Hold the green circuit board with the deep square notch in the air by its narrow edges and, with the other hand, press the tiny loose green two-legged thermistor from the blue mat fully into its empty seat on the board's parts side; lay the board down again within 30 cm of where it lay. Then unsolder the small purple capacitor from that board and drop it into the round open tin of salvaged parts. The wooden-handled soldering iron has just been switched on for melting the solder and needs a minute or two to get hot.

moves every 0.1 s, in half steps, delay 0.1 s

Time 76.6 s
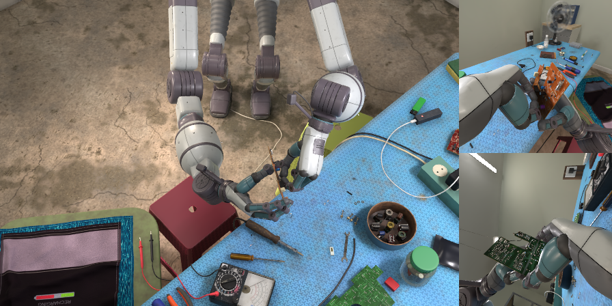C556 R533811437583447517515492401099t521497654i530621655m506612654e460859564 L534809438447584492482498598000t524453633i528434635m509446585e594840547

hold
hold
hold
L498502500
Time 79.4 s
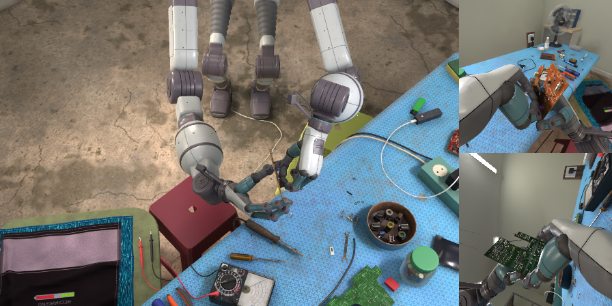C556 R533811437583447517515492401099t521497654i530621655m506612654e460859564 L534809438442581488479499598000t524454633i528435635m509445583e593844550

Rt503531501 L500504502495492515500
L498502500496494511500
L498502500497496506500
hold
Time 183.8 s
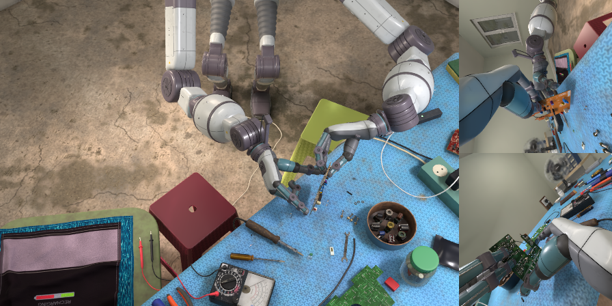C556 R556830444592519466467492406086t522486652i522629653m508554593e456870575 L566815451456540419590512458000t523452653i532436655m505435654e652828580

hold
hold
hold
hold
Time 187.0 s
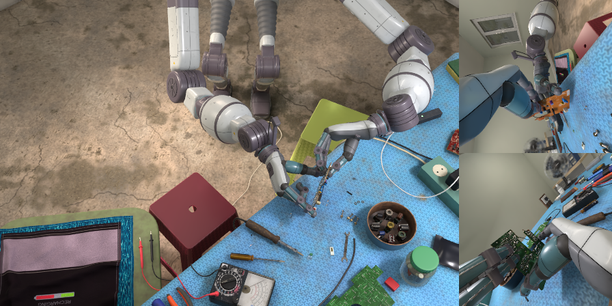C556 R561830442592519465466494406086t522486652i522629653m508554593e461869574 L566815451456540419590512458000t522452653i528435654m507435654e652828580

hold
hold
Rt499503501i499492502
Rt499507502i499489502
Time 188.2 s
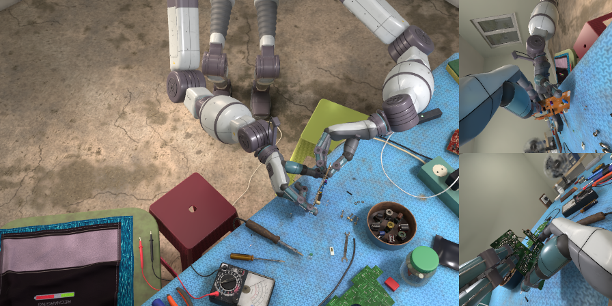C556 R561831442592519465466494406074t522493654i521619655m508554588e461869574 L566815451457540419590512458000t521453653i528436654m507435654e652828580

Rm500500496
hold
Rm500500496
hold
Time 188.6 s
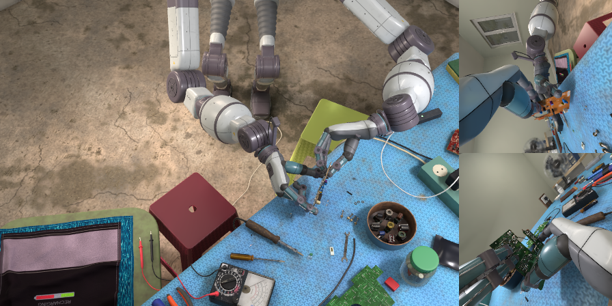C556 R561831442592519465466494406073t522493654i521618655m508554584e461869574 L566815451457540419590512458000t521453653i528436654m507435654e652829580

Rm500500497
Rm500501498
hold
Rm500502498
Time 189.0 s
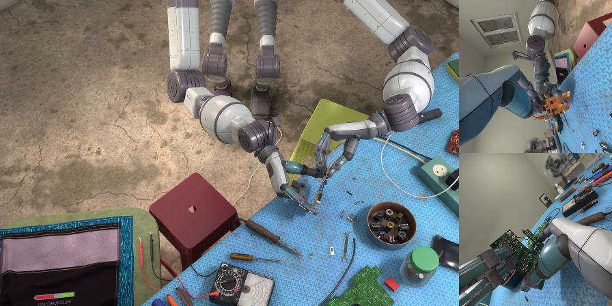C556 R561831442592519465466494406074t522493654i521618655m508555580e461869574 L566815451456540419590512458000t521453653i528436654m507435654e652829580

Lt501480492m500506497
Rm499497503
Rm500500508
Rm500500508
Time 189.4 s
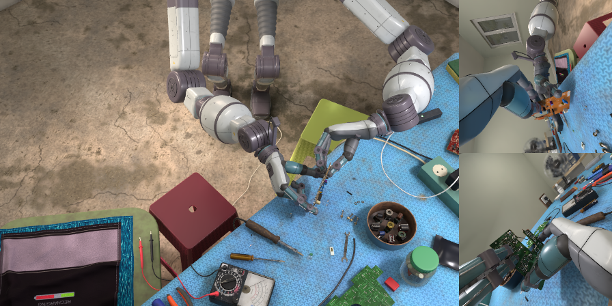C556 R561831442592519465466494406073t522493654i521618655m508554581e461869574 L566815451456540419590512458000t521452653i528436654m506435654e652829580

Rm500501508
Rm500501508
Rm500500507
Rm500499506
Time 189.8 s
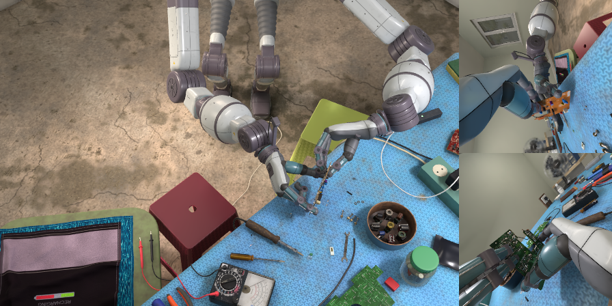C556 R561831442592519465466494406074t522493654i521618655m508555592e461869574 L566815451456540419590512458000t521452653i528436654m506435654e652829580

Rm500498505
hold
hold
Lt501482494i501512495
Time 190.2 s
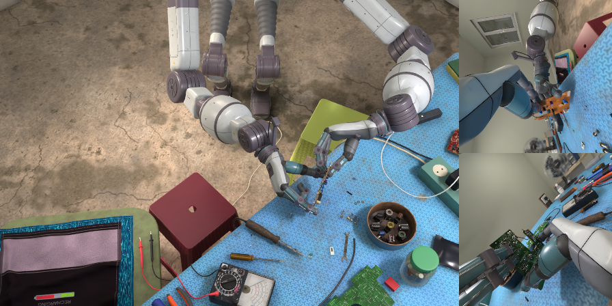C556 R561831442592519465466494406073t522493654i521618655m508553598e461869574 L566815451456540419590512458000t521452653i528436654m506435654e652829580

L500500500t501486495i501510496m500504498
Lt500489497i501508497m500503499
Lt500491497i500506498
Lt500492498m500502499
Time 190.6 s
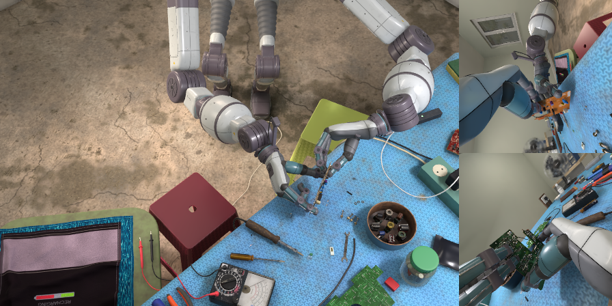C556 R561831442592519465466494406073t522493654i521618655m508553598e461869574 L566815452456540419590512458000t521453653i530435654m506435654e652829580

Lt500493498i499505498
Lt499494498
Li500504498
hold
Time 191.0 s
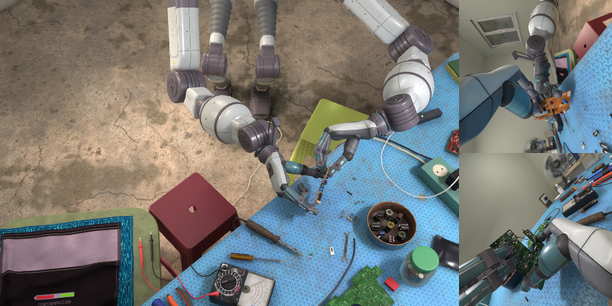C556 R561831442592519465466494406073t522493654i521618655m508553598e461869574 L566815452456540419590512458000t521454653i530435654m506435654e652829580

Lt500494499i500504499m500501500
Lt499495499
hold
Rm500495501 Lm500502499
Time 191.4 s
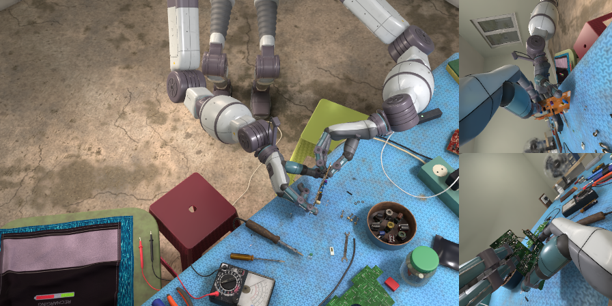C556 R561831442592519465466494406073t522493654i521618655m508553598e461869574 L566815452456540419590512458000t521453654i530435655m506434655e652829580

Rm500498504
Rm500499505
Rm500500506
Rm500499505 Lt500495498
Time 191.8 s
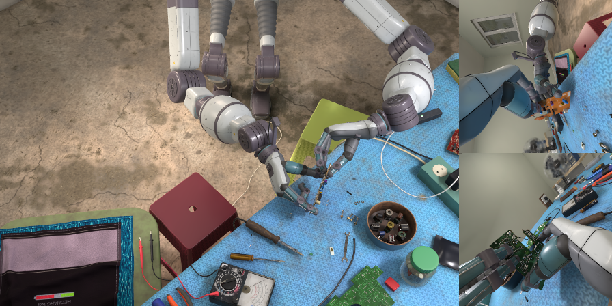C556 R561831442592519465466494406072t522493654i521618655m508551602e461869574 L566815452456540419590512458000t521454654i530435655m506434654e652829580

Rm500499505
Rm500499505
hold
hold
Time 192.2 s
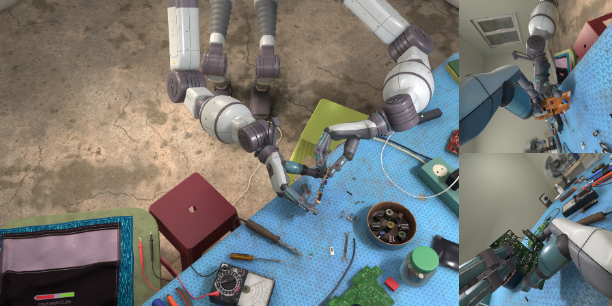C556 R561831442592519465466494406071t522493654i521618655m508549609e461869574 L566815452456540419590512458000t522454653i530435655m506434654e652829580

hold
Lt500497500i500502500m500501500
Lt500499500i500501500m500501500
Lt500501500i500499500m500499500
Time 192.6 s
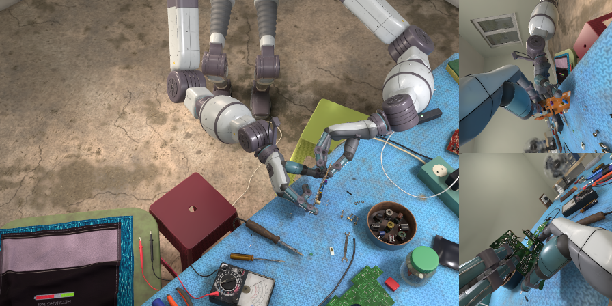C556 R561831442592519465466494406071t522493654i521618655m508549610e461869574 L566815452456540419590512458000t522454654i530435655m506434655e652829580

hold
Lt500501500i500498500m500498500
Lt500501500m500498500
Lt500505500i500495500m500495500
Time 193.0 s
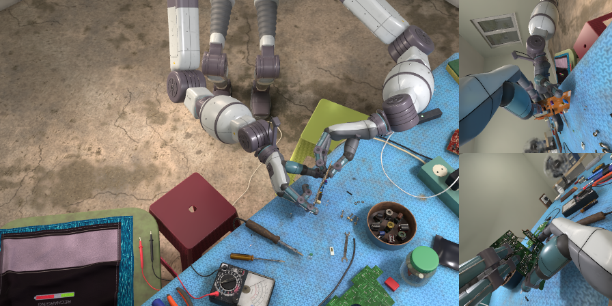C556 R561831442592519465466494406071t520493654i522618655m508549610e461869574 L566815451456540419590512458002t522456654i530433655m506433654e652829580

Li500492500m500493500
hold
Lt500501500i500496500
Lt500499500
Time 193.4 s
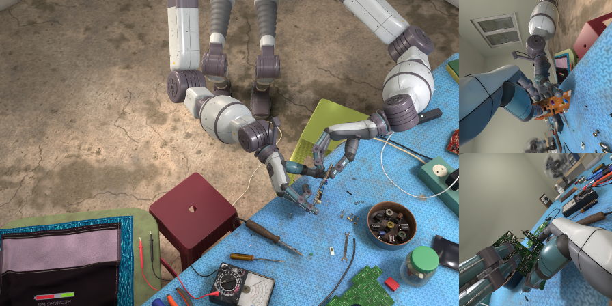C556 R561831442592519465466494406071t520493654i522618655m508549610e461869574 L566815451456540419590512458014t521460653i530425655m506426654e652829580

hold
hold
Lt500499500
hold
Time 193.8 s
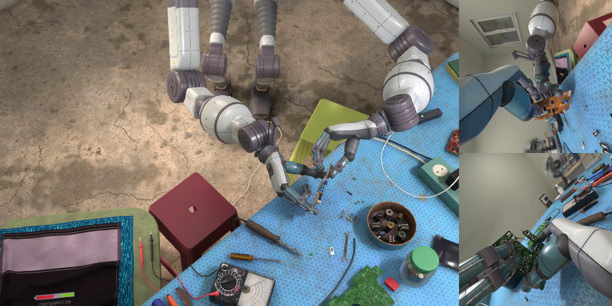C556 R561831442592519465466494406071t520493654i522618655m508549610e461869574 L566815451456540419590512458013t522459654i530425655m506426654e652829580

hold
hold
hold
hold
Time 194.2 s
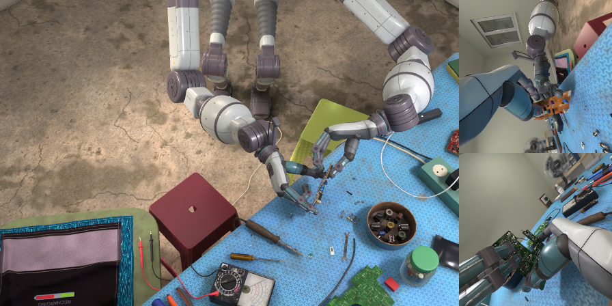C556 R561831442592519465466494406071t520493654i522618655m508549610e461869574 L566815451456540419590512458013t522459654i530425655m506426654e652829580

hold
hold
hold
Rm500500505
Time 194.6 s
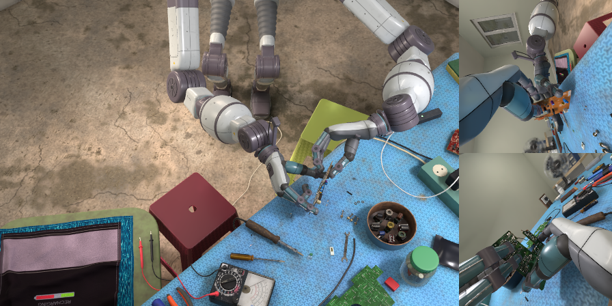C556 R561831442592519465466494406071t520493654i522618655m508549610e461869574 L566815451456540419590512458013t522459654i530425655m506426654e652829580

hold
Rm500500505
Rm500500505
Rm500500505
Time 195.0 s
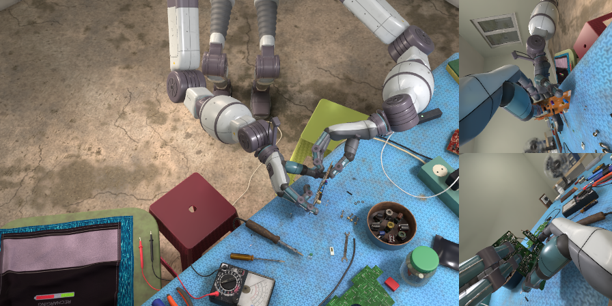C556 R561831442592519465466494406071t520493654i522618655m508549616e461869574 L566815451456540419590512458013t522459654i530425655m506426654e652829580

Rm500500505
hold
hold
hold
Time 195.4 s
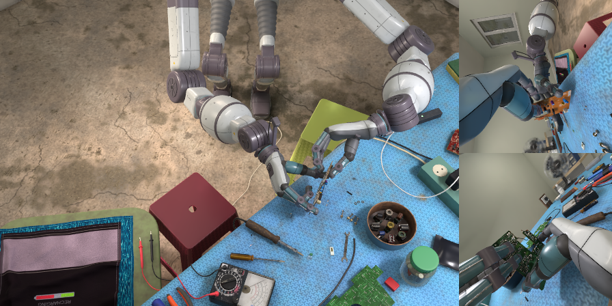C556 R561831442592519465466494406071t520493654i522618655m508549622e461869574 L566815451456540419590512458013t522459654i530425655m506426654e652829580

Rm499500505
hold
Rm500501505
Rm500501505
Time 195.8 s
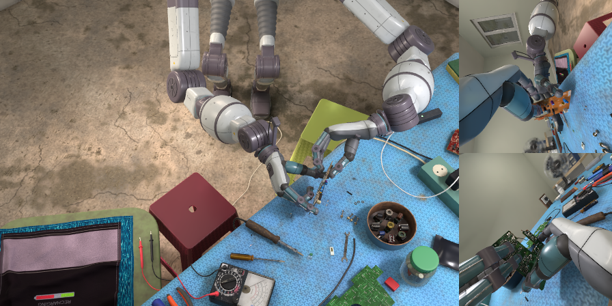C556 R561831442592519465466494406071t520493654i522618655m507549627e461869574 L566815451456540419590512458013t522459654i530425655m506426654e652829580

Rm500501505
Rm500501505
hold
hold
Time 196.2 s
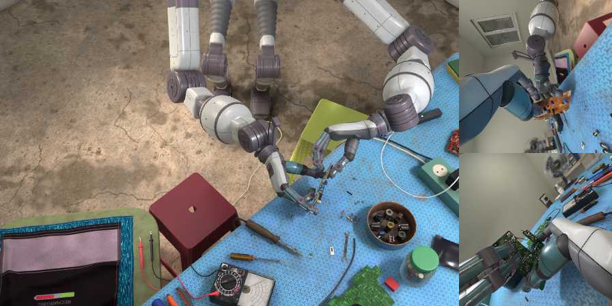C556 R561831442592519465466494406071t520493654i522618655m508550633e461869574 L566815451456540419590512458013t522459654i530425655m506426654e652829580

hold
Rm499503505
hold
Rm499503505
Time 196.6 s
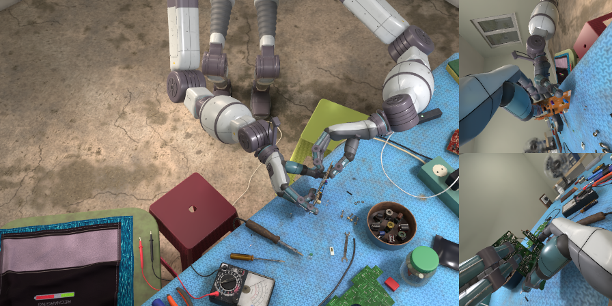C556 R561831442592519465466494406073t520493654i522618655m507553638e461869574 L566815451456540419590512458013t522459654i530425655m506426654e652829580

Rm499502504
Rm499502505
Rm500502504
Rm501500500
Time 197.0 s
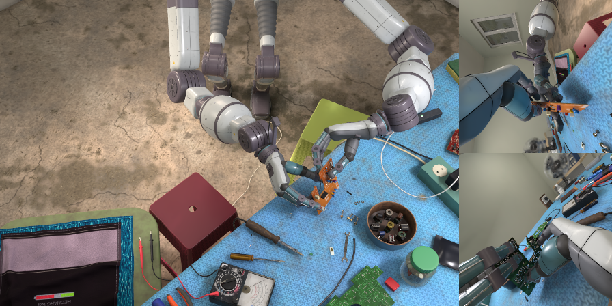C556 R561831442592519465466494406027t521524657i523587656m506555643e461869574 L566815451456540419590512458013t522459654i530425655m506425655e652829580

hold
Rm500499498
Lt500499499
hold
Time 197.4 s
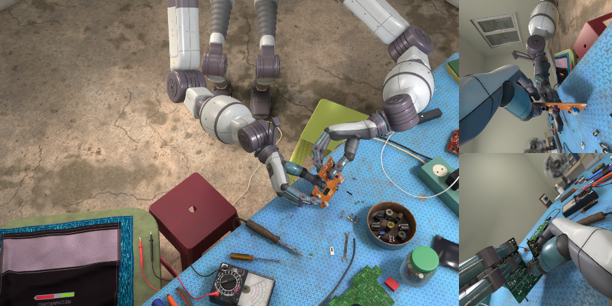C556 R561831442592519465466494406023t521527657i524586656m507554641e461869574 L566815451456540419590512458013t522459654i530425655m506425655e652829580

hold
Lt499500500i500503500
L500500500498502498500t500501500i500507499
L502500500497504495500
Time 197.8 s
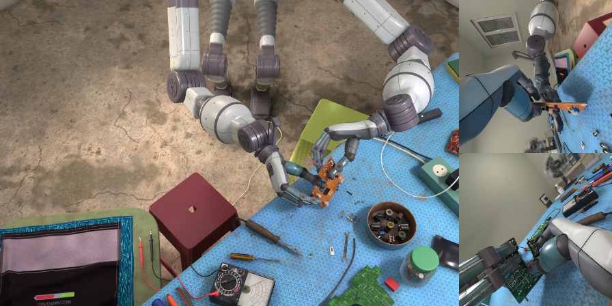C556 R561831442592519465466494406023t521527657i524586656m507554641e461869574 L566815451456540419590512457012t521459653i530428655m506425655e652829580

L502500500497506493500i500506500
L504500501494510491500i500504500
L502500498496508491500t500499500i499500500
L500500498t500496499i499501499m500502499
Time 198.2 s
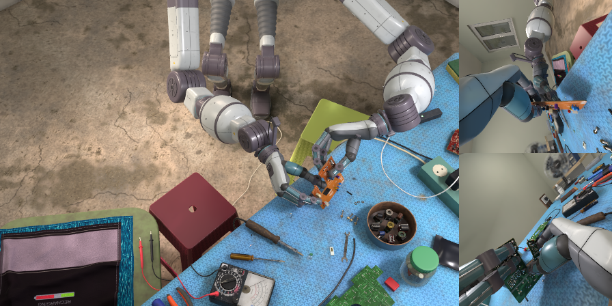C556 R561831442592519465466494406023t521527657i524586656m507554641e461869574 L567815452454539420588505452010t522460653i530434655m506425655e651828578

hold
L500500500
L502500500497504495500
L504502501494510491500
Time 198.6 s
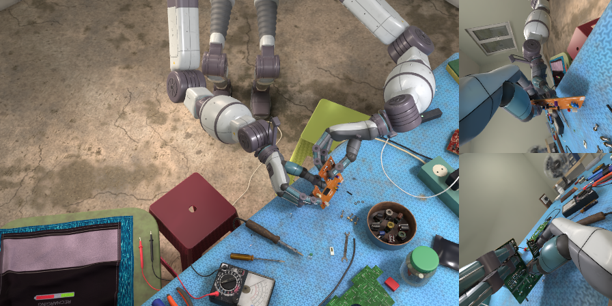C556 R561831442592519465466494406023t521527657i524586656m507554641e461869574 L567815451454540421587504452007t522458652i529434654m506426654e651827578

L504502501490514486500
L504502499491518482500
L504502499489518482500
L504502499489518482500m500501500
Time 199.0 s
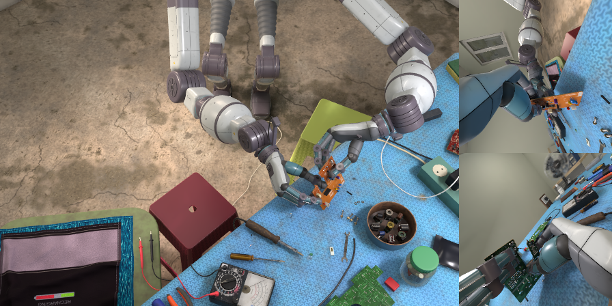C556 R561831442592519465466494406023t521527657i524585656m507554641e461869574 L567816452450540423581491442007t522457652i529434654m506426654e649825574

L506502499491516482500
L504502499493514484500
L502502500492512486500
L502502500494510489500
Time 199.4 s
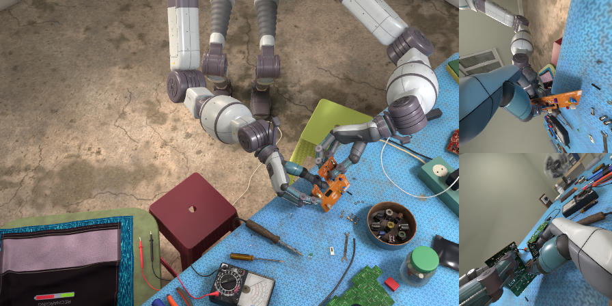C556 R561831442592519465466494406023t521527657i524585656m507554641e461869574 L568817452445540426571476434007t522457652i529434654m506427654e647822571

hold
Lt499499500
hold
hold
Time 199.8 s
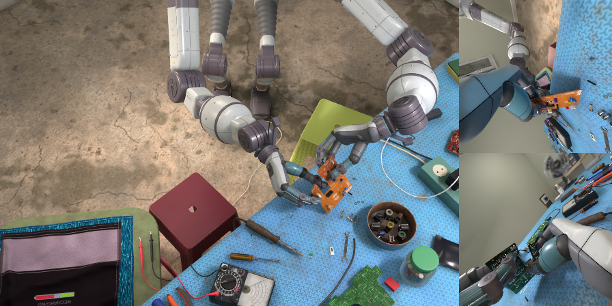C556 R561831442592519465466494406023t521527657i524585656m507554641e461869574 L568817452445541427569473433007t522457653i529434654m506427654e647822570

Lt500497500i500502499m500501500
Lt500493498i500504498m500502499
Lt500492498i500505498m500503499
Lt500492498i500505499m500504499
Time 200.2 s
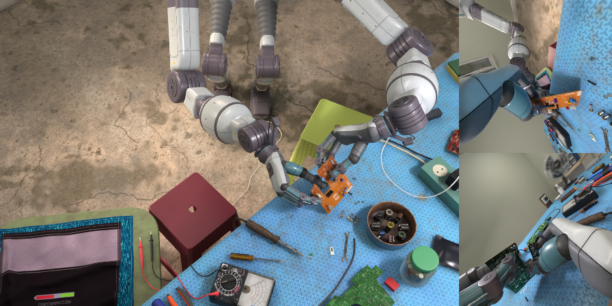C556 R561831442592519465466494406023t521527657i524585656m507554641e461869574 L568817452445541427569474433003t522454652i529435653m506428654e647822570

Lt500495499i500504499
hold
Lt500494498i500505498m500503499
hold
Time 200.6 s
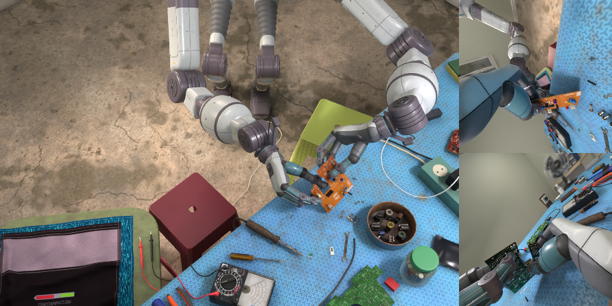C556 R561831442592519465466494406023t521527657i524585656m507554641e461869574 L568817452445541427569474433001t522455652i530436653m506429654e647822570

hold
Lt500488496i500508497m500505498
Lt501482494i499512495m501507497
hold
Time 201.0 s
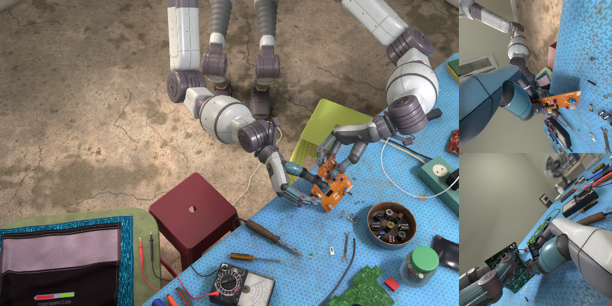C556 R561831442592519465466494406023t521527657i524585656m507554641e461869574 L568817452445541427569474433000t522454652i530437653m506430654e647822570

Lt501482493
Li500512495
hold
Lt501482494
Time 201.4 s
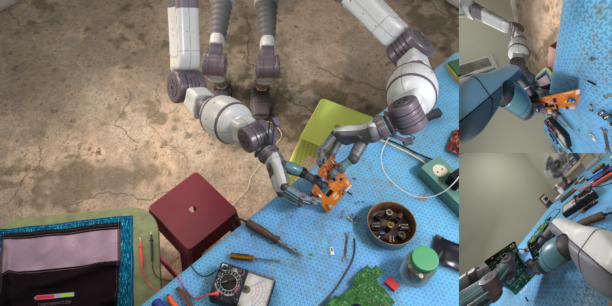C556 R561831442592519465466494406023t521527657i524585656m507554641e461869574 L568817452445541427569474433000t522453652i529437653m506431653e647822570

hold
hold
hold
hold
